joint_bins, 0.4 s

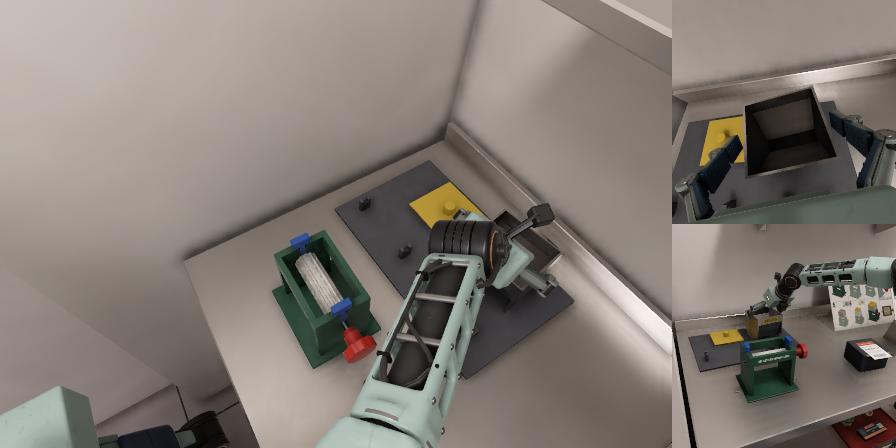R joints 38 69 69 78 -89 39 -142, 807 5 106, 66 11 -74, 15 -99 -1, 138. Torso joints 345. Base. Camera 385 -168 723, 26 50 -83, 86 -50 -3

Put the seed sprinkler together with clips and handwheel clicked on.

125 132 124 124 126 125 128 254 128 128 128 128
